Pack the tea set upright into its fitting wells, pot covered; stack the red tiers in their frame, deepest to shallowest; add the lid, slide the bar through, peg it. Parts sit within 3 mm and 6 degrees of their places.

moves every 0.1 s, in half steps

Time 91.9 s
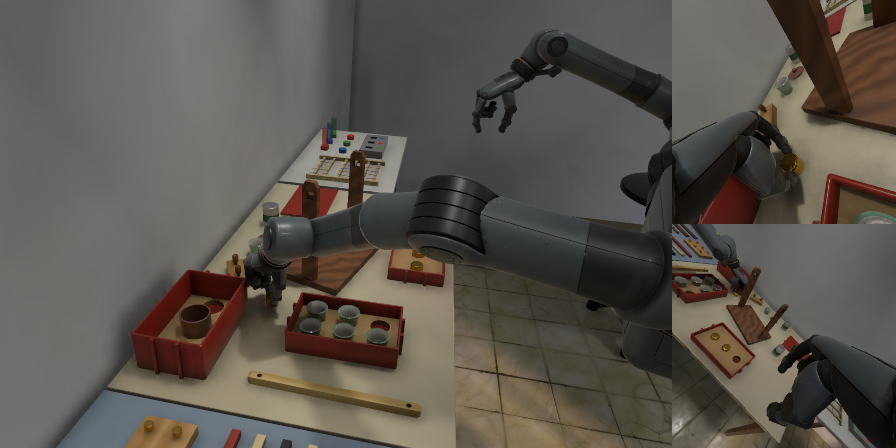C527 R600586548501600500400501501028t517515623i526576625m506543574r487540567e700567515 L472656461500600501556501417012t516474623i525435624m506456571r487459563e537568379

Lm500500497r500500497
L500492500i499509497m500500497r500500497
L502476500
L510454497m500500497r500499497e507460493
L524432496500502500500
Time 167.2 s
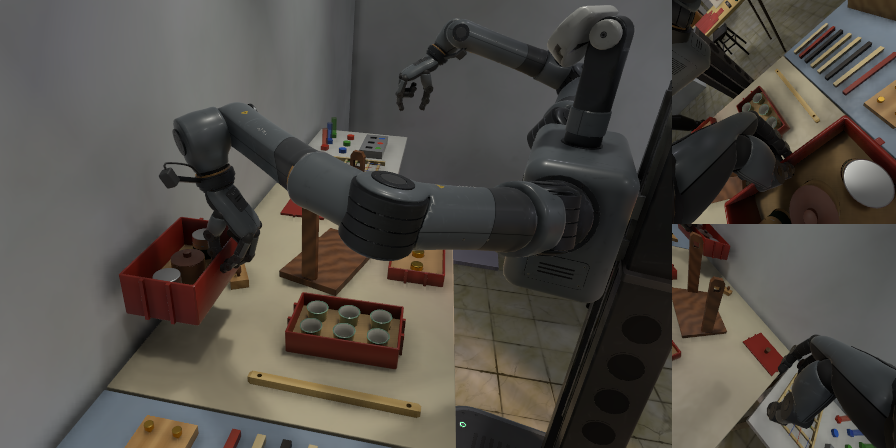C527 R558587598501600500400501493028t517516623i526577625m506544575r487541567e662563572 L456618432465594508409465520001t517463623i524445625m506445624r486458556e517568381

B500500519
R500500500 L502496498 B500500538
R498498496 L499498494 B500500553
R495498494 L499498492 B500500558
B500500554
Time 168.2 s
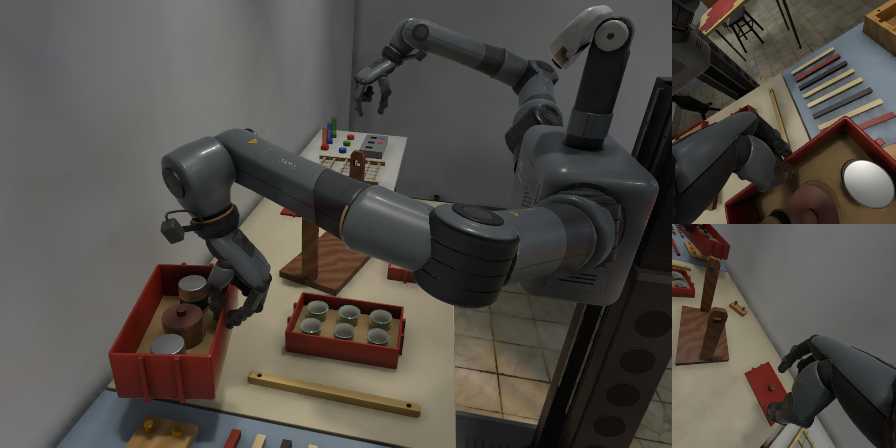C527 R527587580501600500404501471028t517516623i526577625m506544575r487541567e634563577 L465618395464593500407464499001t517463623i524445625m506445624r486458556e536567358

hold
hold
hold
hold
hold
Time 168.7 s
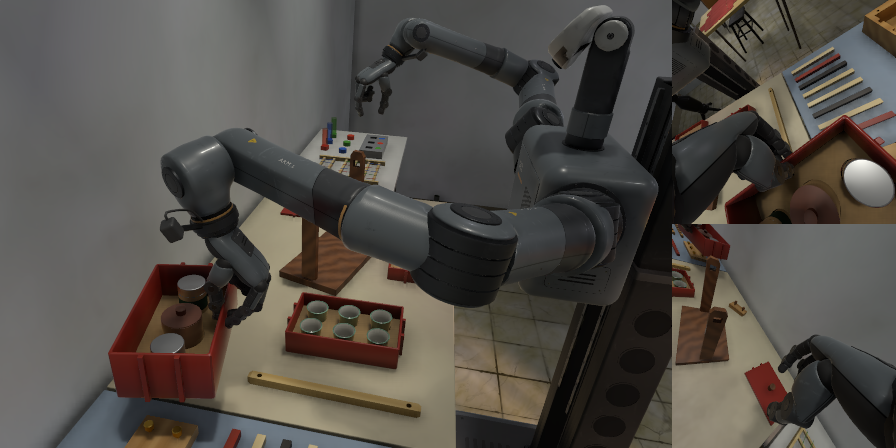C527 R527587580501600500404501471028t517516623i526577625m506544575r487541567e635563577 L464618395465593500407465499001t517463623i524445625m506445624r486458556e536567359

L503484506500498502500
L505472512500492502500
L509464529500480504500
L512462545500470504500
L513460553500466502500
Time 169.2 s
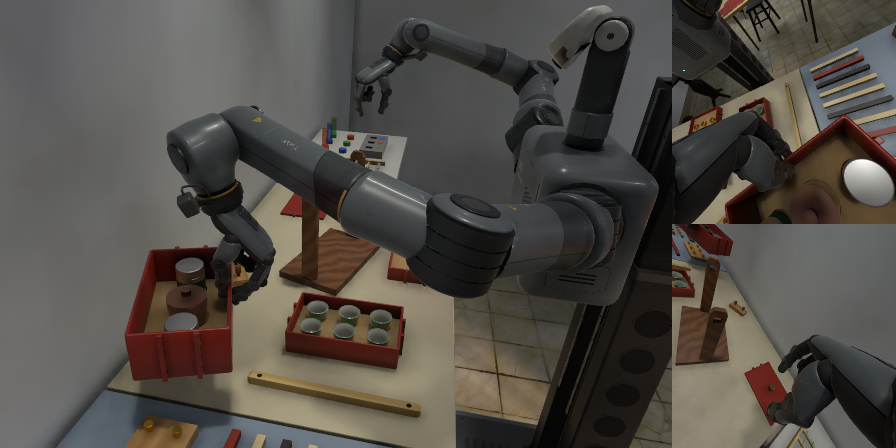C527 R527587580501600500404501471028t517516623i526577625m506544575r487541567e634563577 L466612401465593495408464486001t517463623i524445625m506445624r486458556e535565360

L513460557500464502500
L513460557500464502500
L513460557500464502500t504477490r500499500e494480519
L513460557500464502500e492478521
L513460555500462502500e492482521
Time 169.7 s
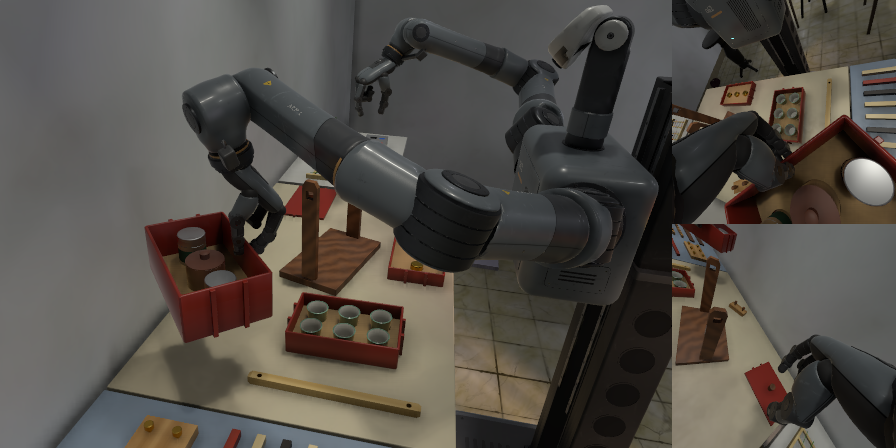C527 R527587580501600500404501471028t517516623i526577625m506544575r487541567e634563577 L470601418470594482420465452001t517463623i524445625m506445624r486457556e532561366

L513460557500462502500e492484521
L513460555500464504500e492482521
L513460555500464504500e492480523
L513460555498464502500e492480527
L513460557498464502500e492478529
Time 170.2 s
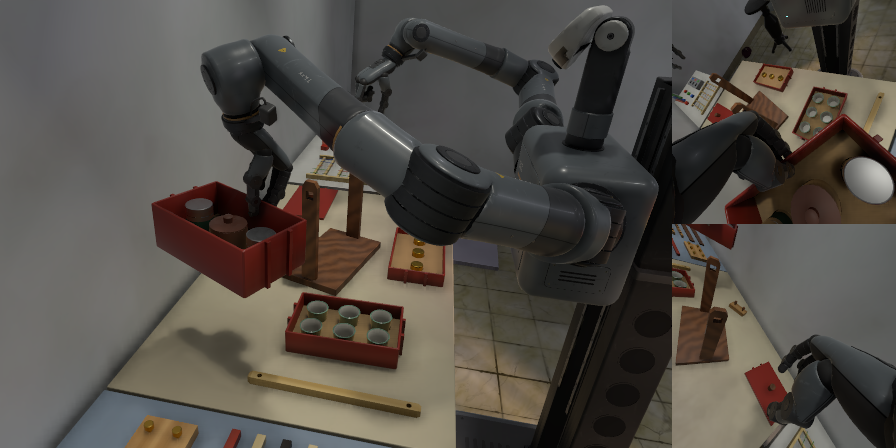C527 R527587580501600500404501471028t517516623i526577625m506544575r487541567e634563577 L473590433478594473442465427001t517463623i524445625m506445624r486457556e530557372

L513460555500462502500e494478527
L511462555500462502500e496480526
L513464555500464502500e494480529
L513468557498464502500e497480530
L513470559498462502500e497478532
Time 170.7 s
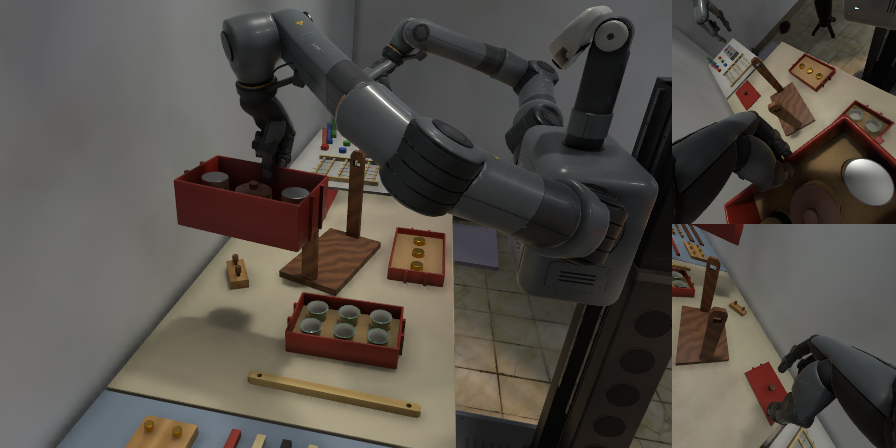C527 R527587580501600500404501471028t517516623i526577625m506544575r487541567e634563577 L476582448489594467471465411001t517463623i524445625m506445624r486457556e529552380

L513474559500462502500e497480530
L513476559500464500500e497480534
L513480559498464500500e497480538
L513482561498464502500e499480538
L513486561498464502500e499482538
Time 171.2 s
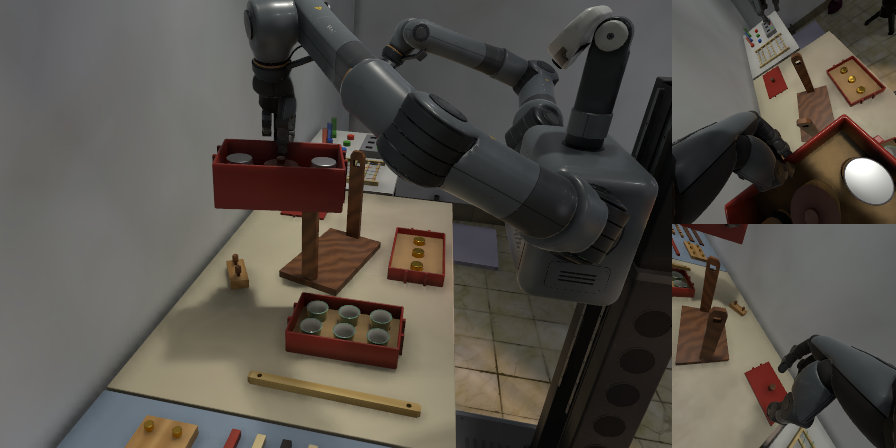C527 R527587580501600500404501471028t517516623i526577625m506544575r487541567e634563577 L480577463500594465501465406001t517463623i524445625m506445624r486457556e529547389

L513488561498464500500e501482540
L514490563500462500500e502482542
L514494563500462502500e500486544
L516496563498464500500e504486548
L514496563498464500500e507484552
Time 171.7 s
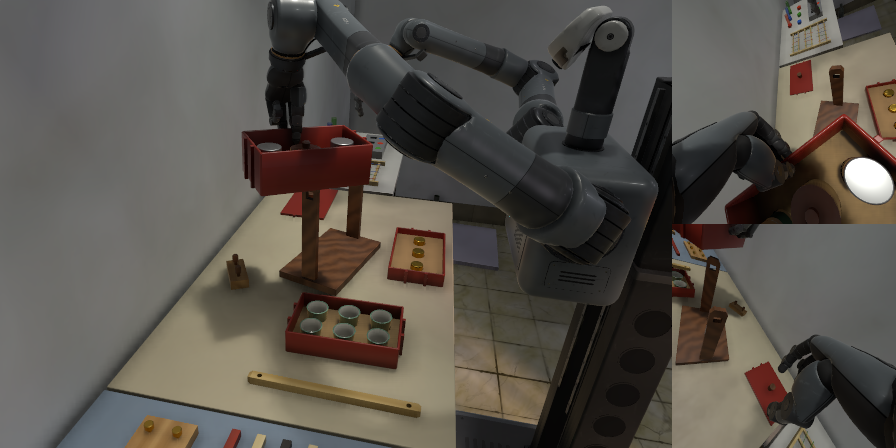C527 R527587580501600500404501471028t517516623i526577625m506544575r487541567e634563577 L483576481512594468534466412001t517463623i524445625m506445624r486457556e529543400

L514494563500464500500e507486552
L516496563500462500500e507488552
L516498563498462500500e509488557
L514498563498464500500e513490561
L514500563500464500500e516494563
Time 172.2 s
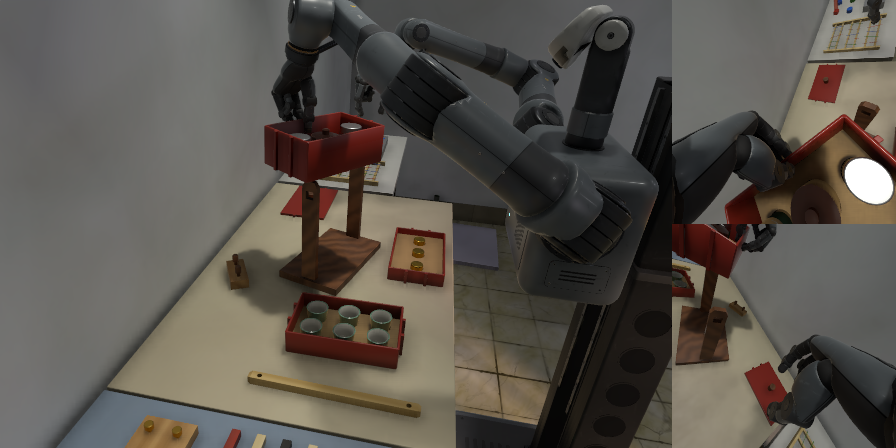C527 R527587580501600500404501471028t517516623i526577625m506544575r487541567e634563577 L488576501523594475565466432001t517463623i524445625m506445624r486457556e531540414

L515502561500464500500e516496563
L515508555500464498500e515500559
L512512549500468498500e515502553
L509520533500480500500e507504538
L505522516500492500500e499506516
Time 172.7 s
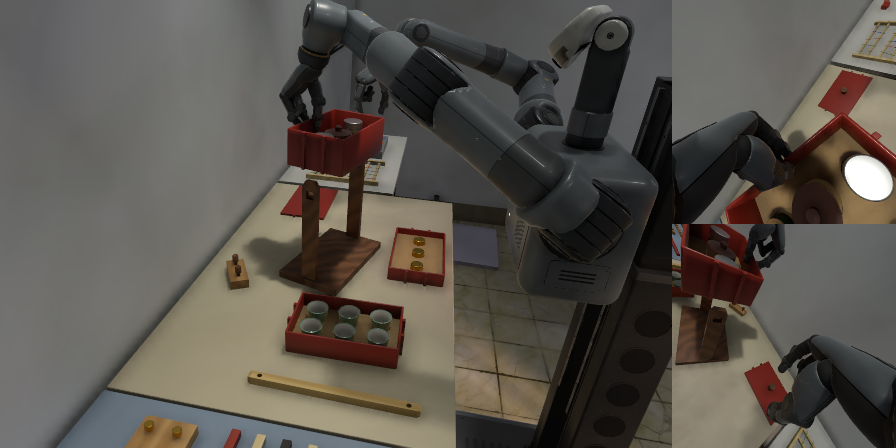C527 R528587580501600500404501471028t517516623i526577625m506544575r487541567e634563577 L491581514529594483581467452001t517463623i524445625m506446624r486457556e535540428

L502514502e497506508
Le499502506
L502496498498500496500
hold
L502496500t502477490i499516493
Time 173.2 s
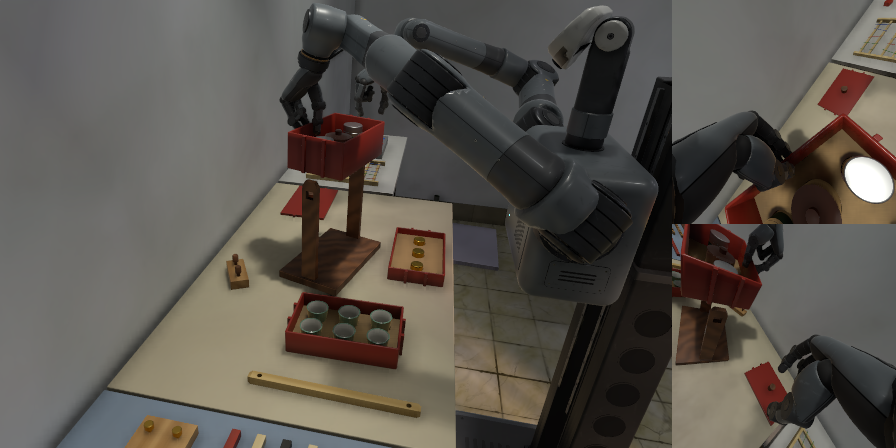C527 R527587580501600500404500471028t517516623i526577625m506544575r487541567e634563577 L491582515529594482581466452001t517463623i524445625m506445624r486457556e535540428

L502496498500500496500
hold
hold
hold
hold
L502496500
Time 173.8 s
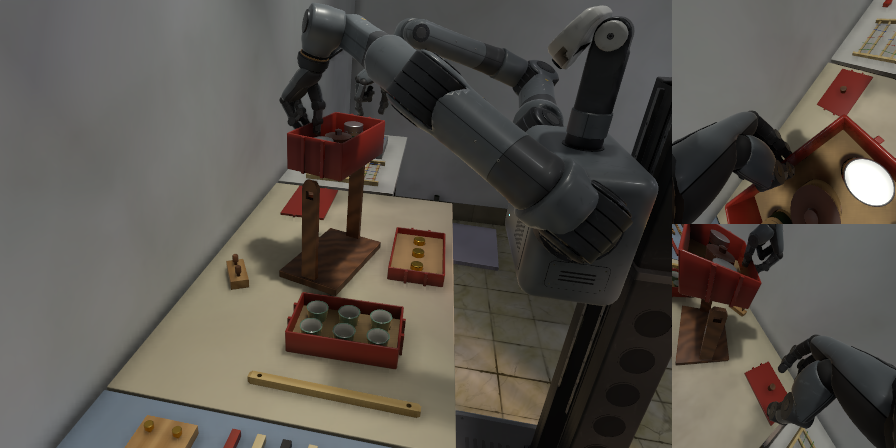C527 R527587580501600500404501471028t517516623i526577625m506544575r487541567e634563577 L491582514530594483581465452001t517463623i524446625m506445624r486457556e535541428

L502496500
hold
L502496500
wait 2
L502498498496498498500
L502500498494498499500
L500502500494498501500
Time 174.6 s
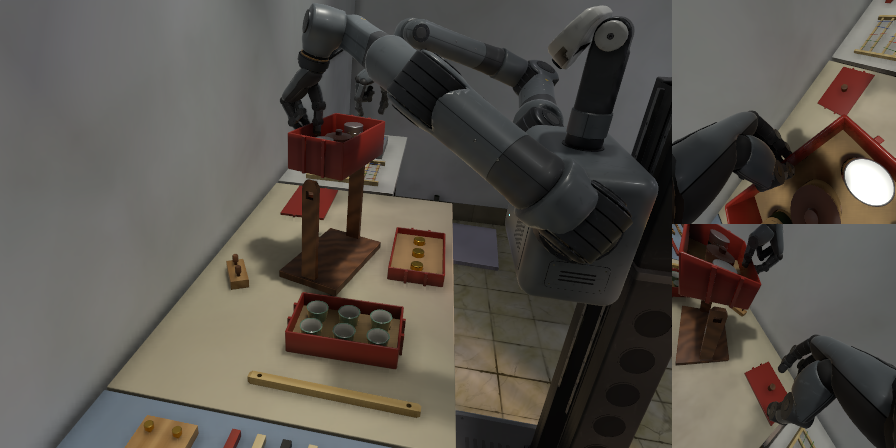C527 R527587580501600500404501471028t517516623i526577625m506544575r487541567e634563577 L491583515530593481581464454001t517463623i524446625m506445624r486457556e535541430

L500502500
L500506500
L502510498498500498500
L502506500
L502500502
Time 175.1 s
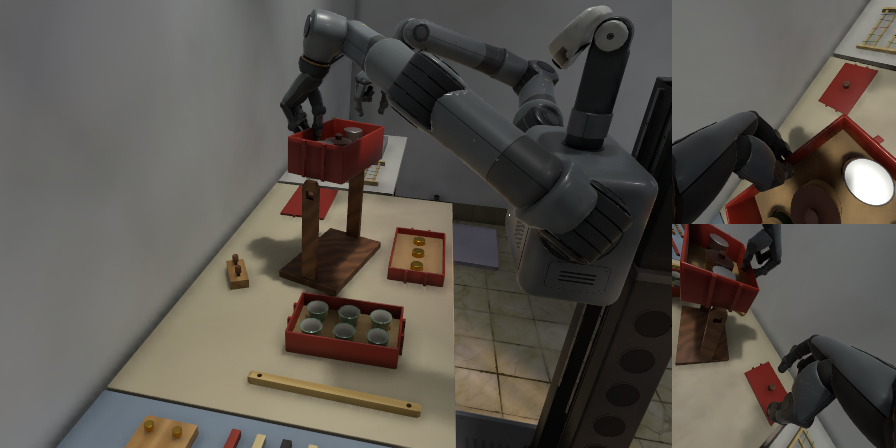C527 R527587580501600500404501471028t517516623i526577625m506544575r487541567e634563577 L491585515529593480582464455001t517463623i524446625m506445624r486457556e535542430

L502502502500500498500
L502506500502500498500
L500512496504500496500
L499516494504500496500
L502512496504500496500
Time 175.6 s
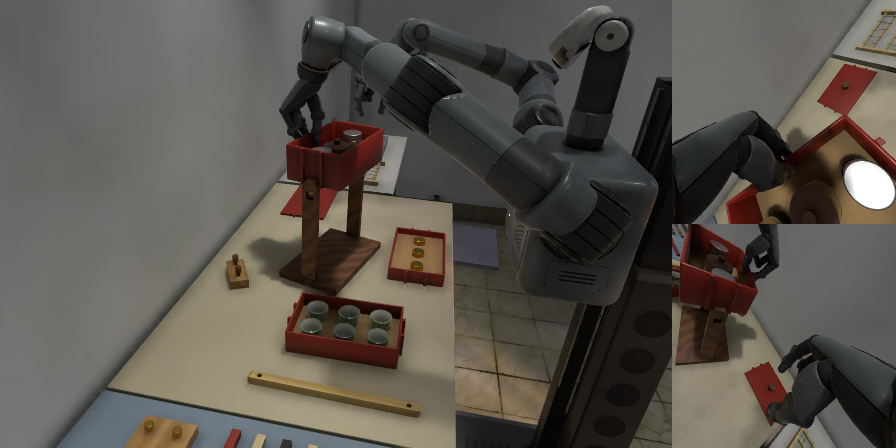C527 R527587580501600500404501471028t517516623i526577625m506544575r487541567e634563577 L491588514530594482581465454001t516463623i524446625m506445624r486457556e533543428

hold
L504498502
R504500502
hold
hold
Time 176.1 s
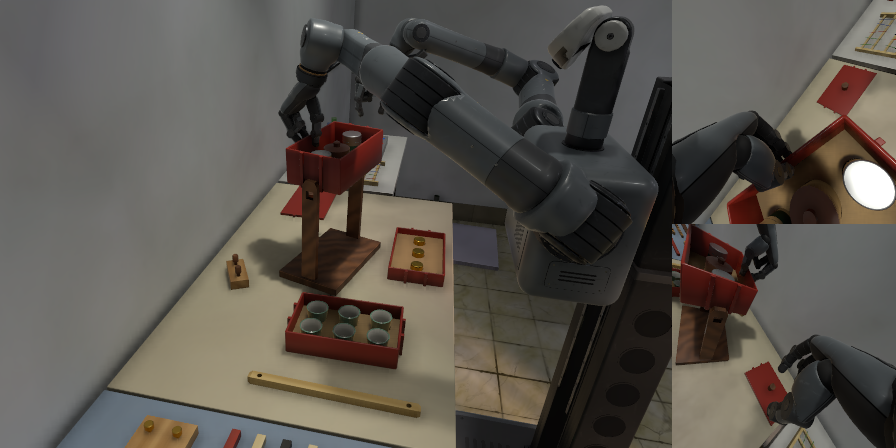C527 R528587580501600500404501471028t517516623i526577625m506544575r487541567e635563577 L491589514531594483581465453001t516463623i524446625m506445624r486457556e533543427

R502498500 Lt505477491
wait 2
L504498502496500500500
L506502501
L506516501496500500500
L504532500e500502498
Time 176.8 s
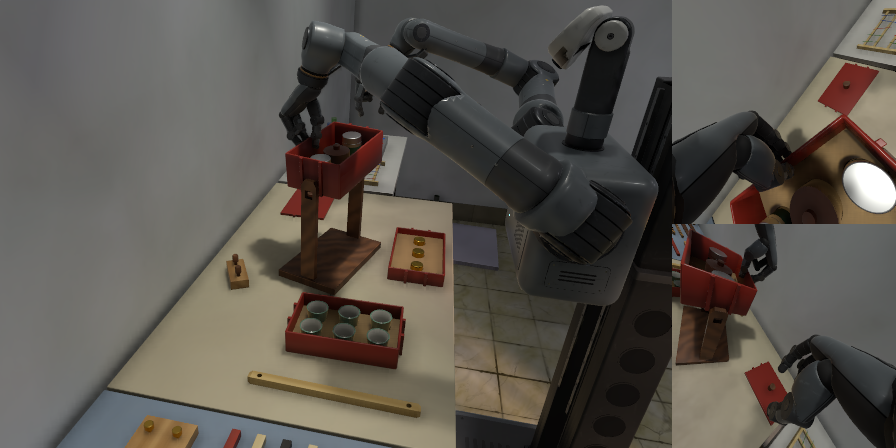C527 R528586580501600500404501471028t517516623i526577625m506544575r487541567e635563577 L490591514529594483582466454001t516463623i524446624m506446624r486457556e533543427

L504554500
R500500500 L508580499
L508598497t503474489i499512495m500510496
L506602495
L506600495e486526495
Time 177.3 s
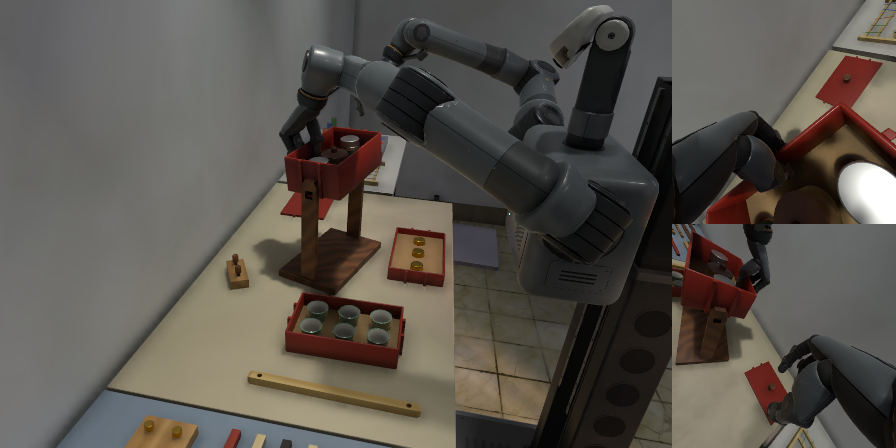C527 R528587580501600500404500471028t517516623i526577625m506544575r487541567e635563577 L491601515529594482582466453000t516465623i524448624m506448623r486457556e531546427

L498498500500500498500t504473489i499511495
hold
L498500500m500509495
hold
R500500500
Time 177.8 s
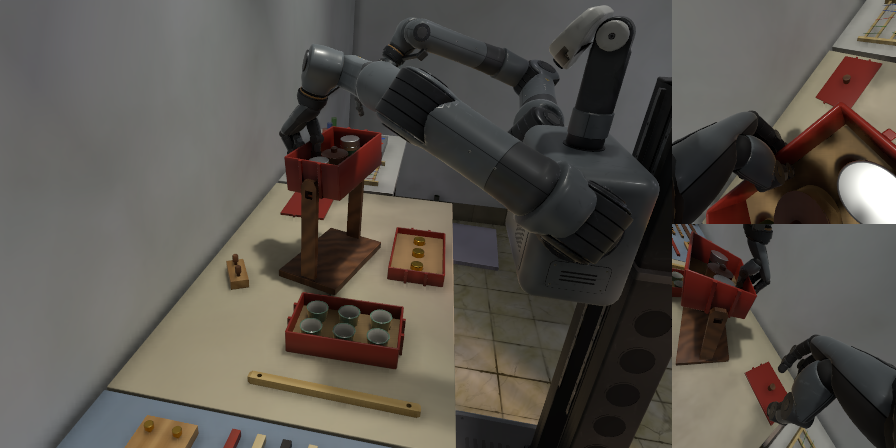C527 R528586580500600500404500471028t517516623i526577625m506544575r487541567e634563577 L490601515529594483582466453000t516464623i524448624m506448623r486457556e531546426

L496496498
L496486496
L496472496
R502500500 L498456496
L500444498t503476490i499515494m500512494
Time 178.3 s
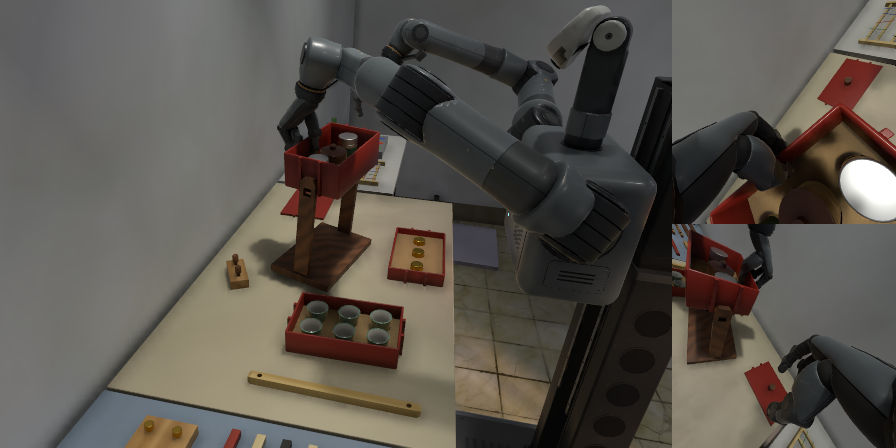C527 R527587580501600500404501471028t517516623i526577625m506544575r487541567e634563577 L489596515529594483582466453002t517462623i524443625m506443625r486457556e531545426

L504440498
L504436498t502478491i498519492m500516492
R504498498 L502440496
L502444496e515486509
L504448496e517486511
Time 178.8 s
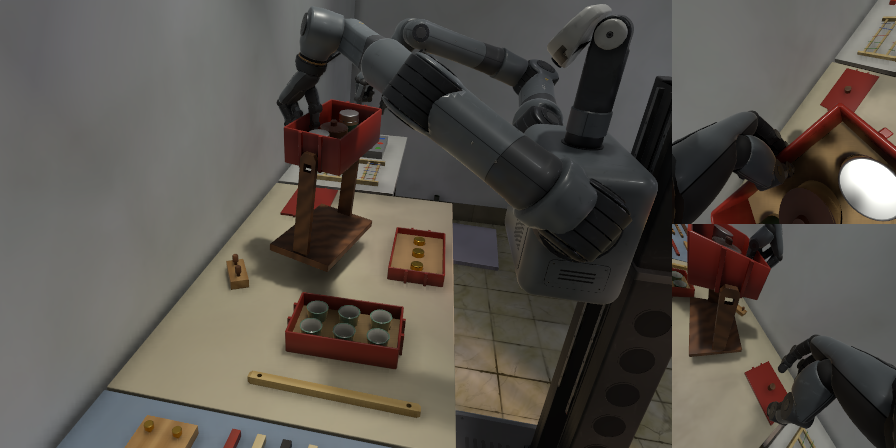C527 R527587580501600500404501471028t517516623i526577625m506544575r487541567e635563577 L489582514529594483582467453002t517462623i524444625m506444625r486457556e534541428

L504448496e517490513
L504452496e515496513
L502462498e513498513
L502478498e511500509
Le509502507
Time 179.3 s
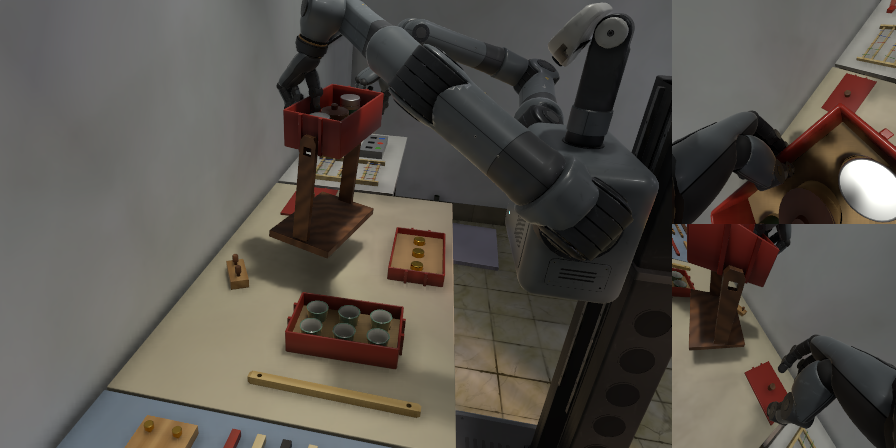C527 R528587580501600500404501471028t517516623i526577625m506544575r487541567e635562577 L489575514529594483582467453002t517462623i524444625m506444625r486457556e536539430

hold
hold
Lt502479492m500516491
hold
hold
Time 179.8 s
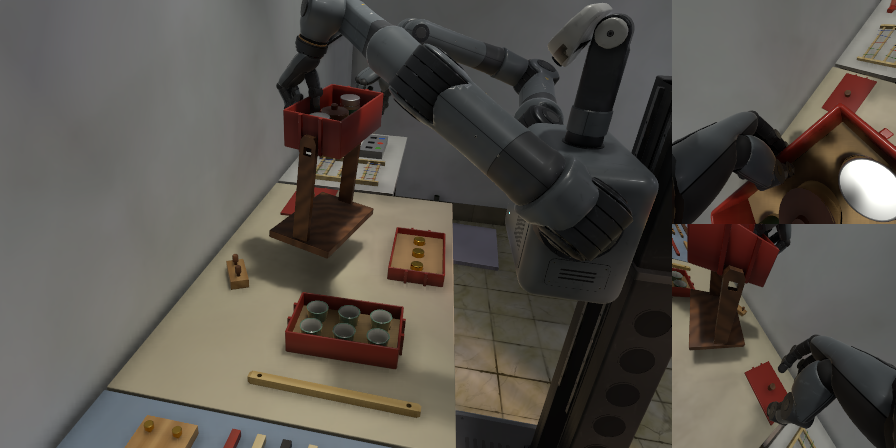C527 R528587580501600500404501471028t517516623i526577625m506544575r487541567e635562577 L489575514529594483582467453002t517462623i524444625m506444625r486457556e536539430

hold
hold
L504492496
hold
L504490496
hold
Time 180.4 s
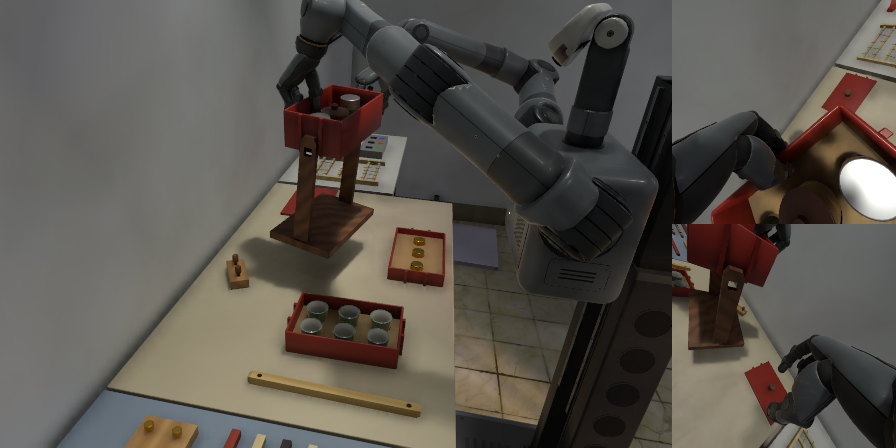C527 R527587580501600500404501471028t517516623i526577625m506544575r487541567e635562577 L489575514529594483582467453002t517462623i524444625m506444625r486457556e536539429

hold
hold
L504504498497502494500
L504516498497502492500
L504522500495500492500
L504522500495500494500t501480492m500516490
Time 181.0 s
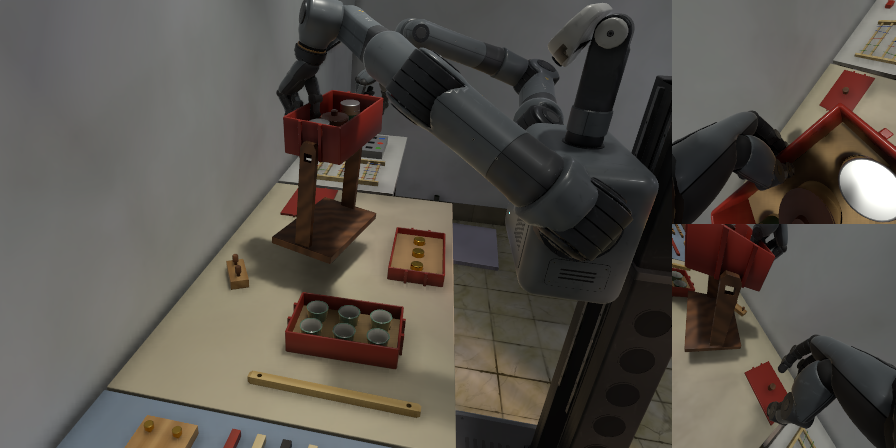C527 R527587580501600500404501471028t517516623i526577625m506544575r487541567e635562577 L490579514530594482581465453002t517462623i524444625m506444625r486457556e535540429

L506526499497502492500
L506526497497502492500e498512496
L506524497495500492500e500510500
L504524500495500492500e500514504
L504524502495502492500e500516504
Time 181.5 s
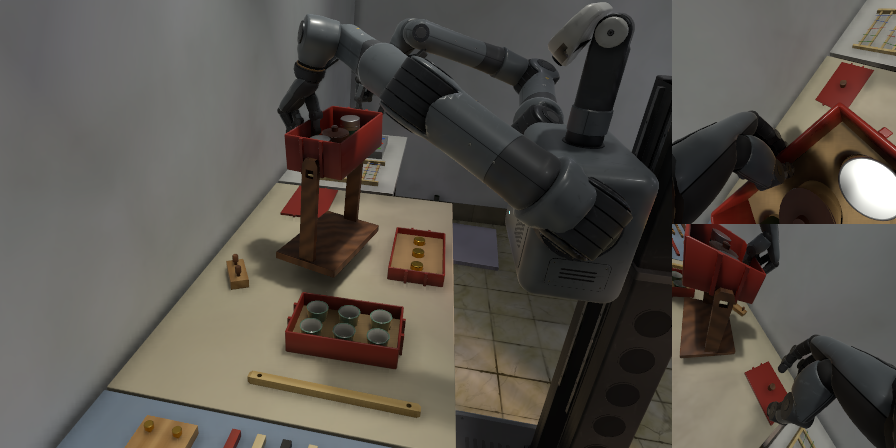C527 R527587580501600500404501471028t517516623i526577625m506544575r487541567e635562577 L490588514533592480579462453002t517462623i524444625m506444624r486457556e533543428

L504524500495502492500e500516504
L504522500e500514502
L504518500495500494500e500512502
Re498504498 L502512498e502510502
L504512498497500494500e502510500
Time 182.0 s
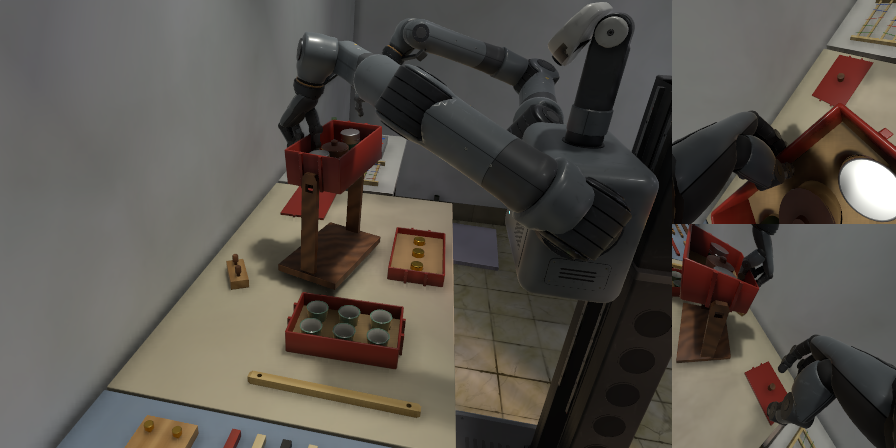C527 R527587580501600500404501471028t517516623i526577625m506544575r487541567e635562577 L491596514534592479578460452002t517462623i524444625m506444624r486457556e531546428

L502508498e502508500
L502502498e504506502
L502500498e504506504
L502498500e504506504
L502496500e504504504
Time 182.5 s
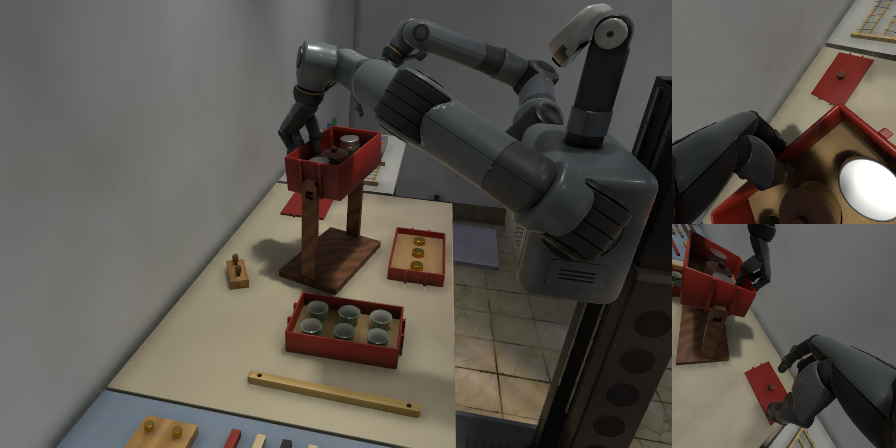C527 R527587580501600500404501471028t517516623i526577625m506544575r487541567e635563577 L491600514534592479578460452002t517462623i524444625m506444624r486457556e530547428

Le502502502
hold
R500498498 L502494496t501481493m500517490
hold
hold
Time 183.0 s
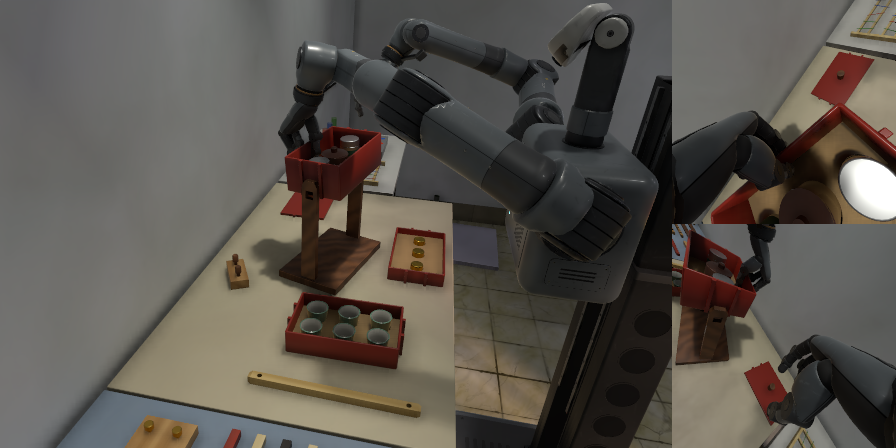C527 R527587580501600500404501471028t517516623i526577625m506544575r487541567e635563577 L491600514535591479578459452002t517463623i524444625m506444624r486457556e530547428

hold
hold
Rt516508501i501511500m500500505r500499501 Li498519491
Rt541526494i503532495m500511531r500501518
Rt552548479i506553481m500554550r499523545
Rt537563462i505548477m500597528r494574546
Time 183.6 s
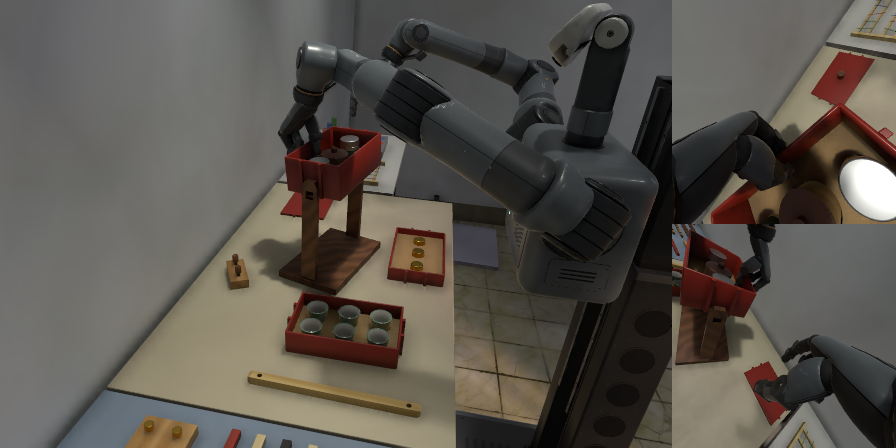C527 R527587580501600500404501471028t557538618i529609620m506556609r487542588e635563577 L491600514535591479578459452002t517463623i524444625m506444624r486457556e530547428

Rt501565456i504533477m500596494r491599513
Rt484544469i502514488r493579485
Rt489517488i501504496m500511492r497528487
Rt495500501i499490510m500493505r500504497
R504498498t498486510i496461526m500454520r503475514 L504492498
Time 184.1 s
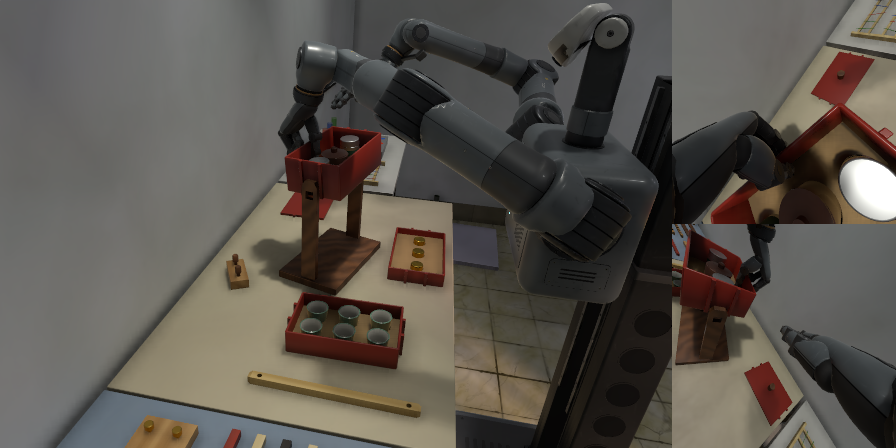C527 R527587580501600500404501471025t562600576i533639601m506644609r479637605e635563577 L491600514535591479578459452002t517463623i524444625m506444624r486457556e530547428

Rt489473512i493429527m500414500r506433511
Rt477461508i492419513m500413468r508410477
Rt468458498i495444500m500444455r505432452
Rr502470456
Rt484483494i499492498
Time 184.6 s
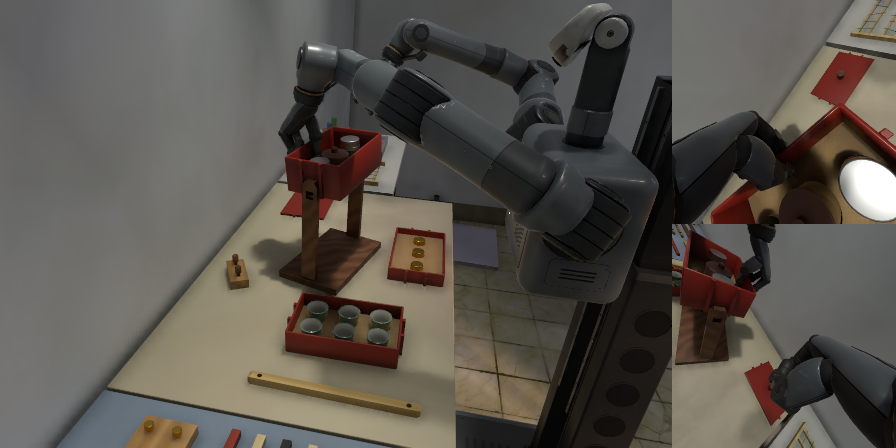C527 R527587580501600500404501471000t535552587i523544622m506545582r487541575e635563577 L491600514535591479578459452002t516463623i524444625m506444624r486457556e531547428

Rt492495494i500501501m500499494r500499493
Rt492496495m500500495r500500496
R501496488496498504500t493497495i501508503m500500496
R500494476493496509500t493497496i501509503 Lt501481493m500518489
R499490460489492513500t493497496
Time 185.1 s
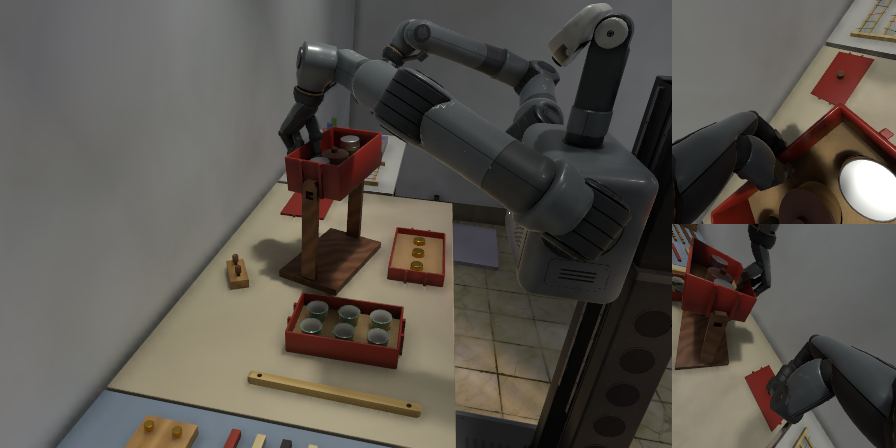C527 R527586578498600497405497470000t534545585i523539620m506544575r487540567e636563577 L491600514534591479578459452002t516463623i524444625m506445624r486457556e530547428

R496488450485490515500t493497497i501511504
R495490444481490518500t493497496
R493490442482490520500t493496496i501512505
R493490442482488520500t494496496
R495490442480488520500
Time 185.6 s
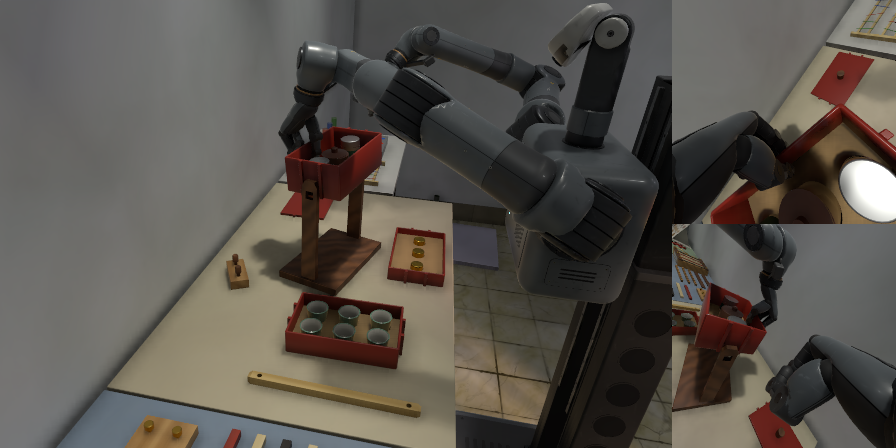C527 R524584563482596480411476462000t534542585i523542622m506544575r487540567e639566576 L491600514534591479578460452002t516463623i524445625m506445624r486457556e530547428

R495490440480490520500
R493490442482490520500t498500498i500501500
R493490442482488520500t498501498e504514500
R493490442480488520500i500499500e498518502
R493490442482488520500t498502499i500498500
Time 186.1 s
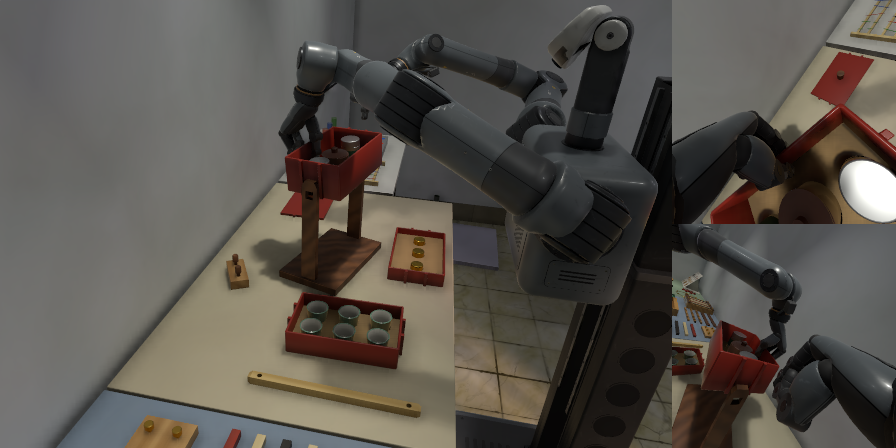C527 R521581546468586461421453460000t527541581i524550624m506544575r487540567e641570576 L491600514534591479578460452002t516463623i524445625m506445624r486457556e531547428

R493490444482490520500t497502499
R494494450485492515500
R494496458489492511500t500501499
R491500465t500501499
R489500469
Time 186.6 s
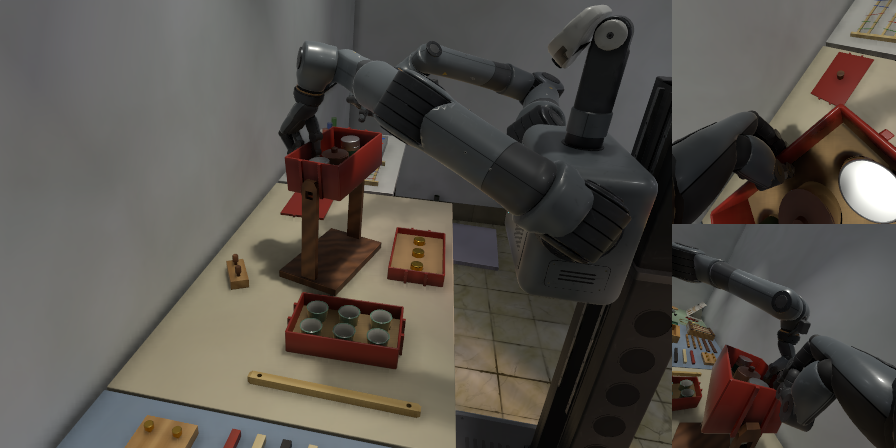C527 R518579533462577449431439461000t525543581i523547624m506544575r487540567e639570577 L491600514534591479578460452001t516463623i524445625m506445624r486457556e531547428

R489500471498500502500
R492502475
R497502484500500500500
hold
hold
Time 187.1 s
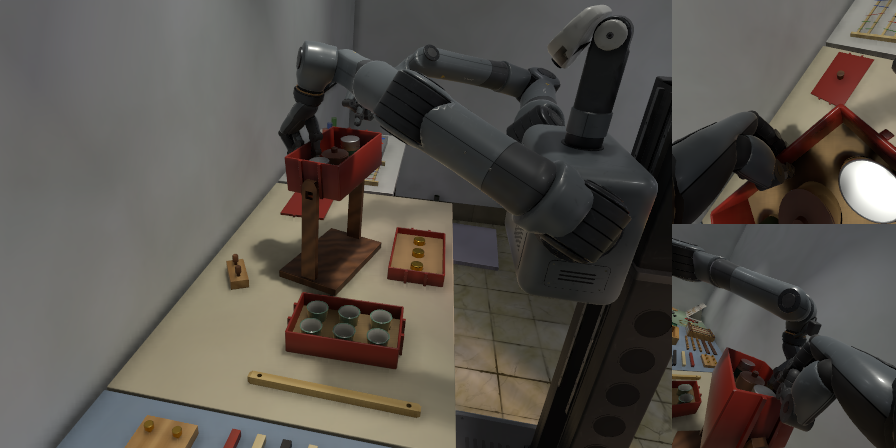C527 R516580528461576448431439461000t525543581i523547624m506544575r487540567e637567577 L491600514534591479578460452002t516463623i524445625m506445624r486457556e531547428

hold
hold
hold
R504496498
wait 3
R504502502
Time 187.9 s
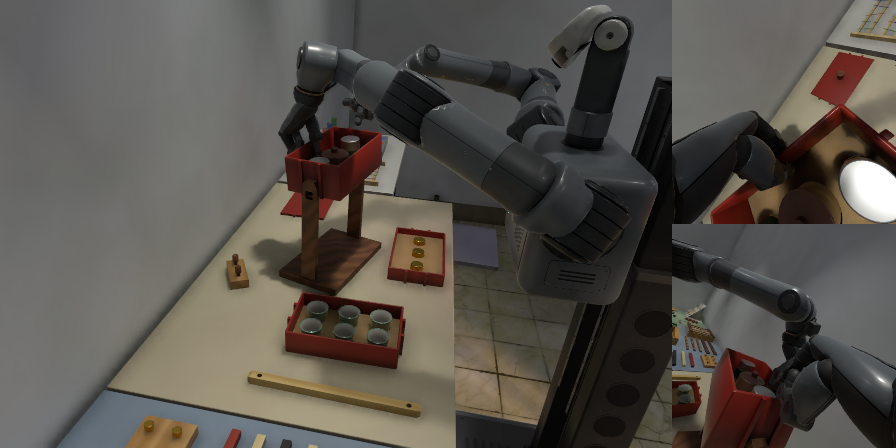C527 R516580528461576448431439461000t525543581i523547624m506544575r487540567e637568577 L491600514534591479578460452002t516463623i524445625m506445624r486457556e531547428

R506508503
R506510501
R504508500 Lm500518488
R502508498
R502508498
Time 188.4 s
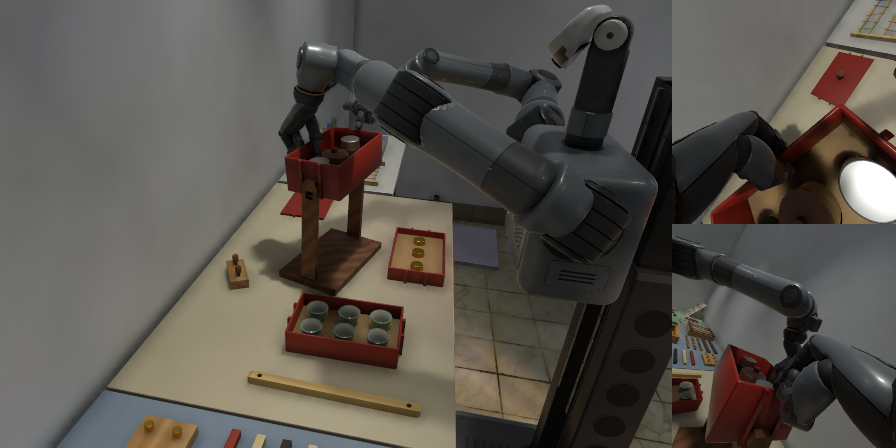C527 R517583529461576448431439461000t525543581i523547624m506544575r487540567e638568577 L491600514534591479578460452001t516463623i524445625m506445624r486457556e531547428

R504506500
R504506500
R504508500
R502510500 L502494498498500496500
R502512498 L502494498498500498500
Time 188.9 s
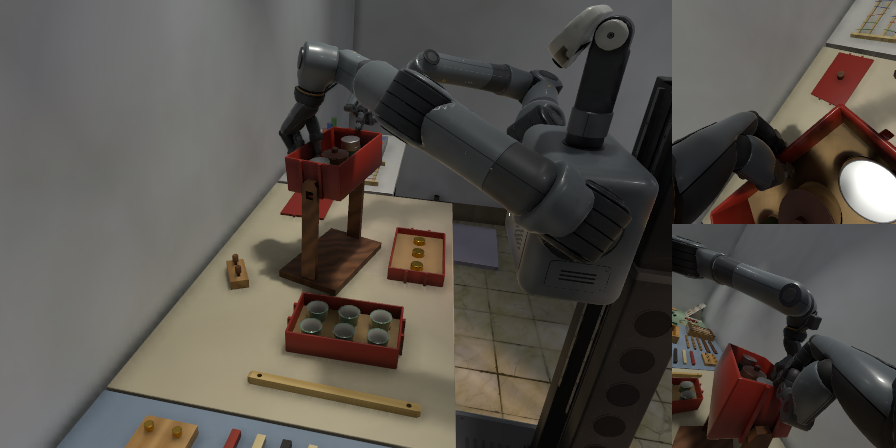C527 R517583529461576448431438462000t525543581i524549625m506544575r487540567e638569577 L491600514534592479578460452001t516463623i524445625m506445624r486457556e531547428

R502514498 L502494498498500498500
Ri500497499
Rt499501500
Ri500495498
Ri499494498
Ri499493498
hold
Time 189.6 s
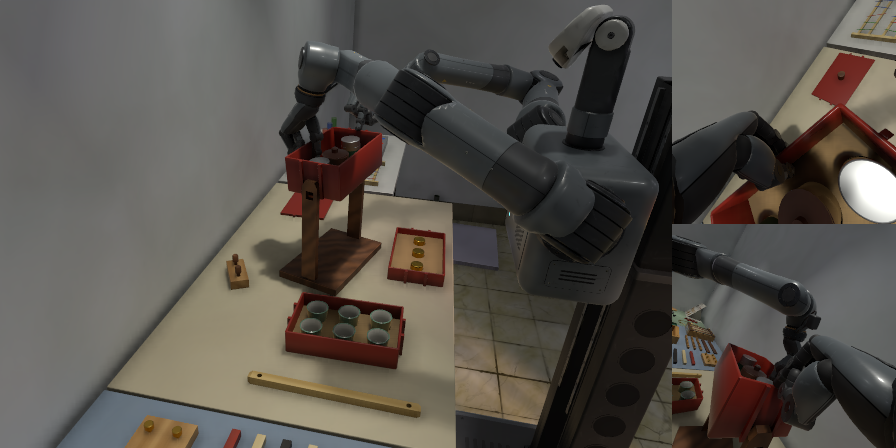C527 R517584529461576448431438462000t524544581i524551625m506544575r487540567e639569577 L491600514533592479579461452001t516463623i524445625m506445623r486457556e531547428

Ri499492497
Ri499492497
hold
R500514496i499491496 L502496498
R500516496i499490496 L502496498500500498500
R500518496 L502498498
R502520498 L502498500498500498500
R502522498 L502500500498500498500
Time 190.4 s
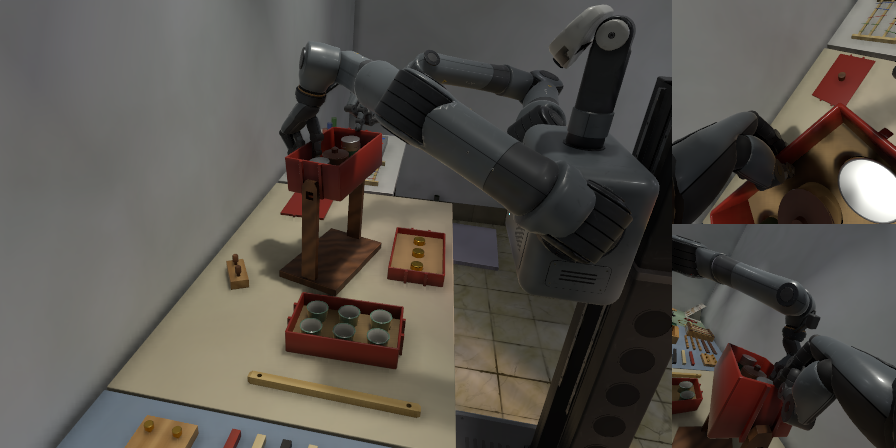C527 R517584529460576448431438462000t524544581i524551625m506544575r487540567e639569577 L491600514532593480579462452001t516463623i524445625m506446623r486457556e530547427

Ri499487495
R500522496
Ri499487495
Ri499485494
hold
Ri499484493
hold
Ri499484493
Ri499483493
hold
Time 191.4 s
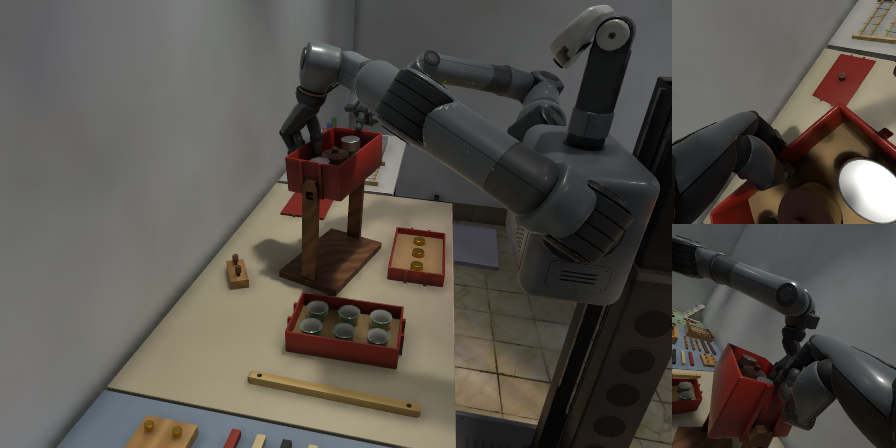C527 R517584529460575448432438462000t524544581i524550625m506544575r487540567e639569577 L491600514532593480579463452001t516463623i524446625m506446623r486457556e530547427

R500520496i499482492 L502498500
R500518498 L502496500
R500516498i499482492 L502494500
R502514498i499483492 L502492500
L502490500
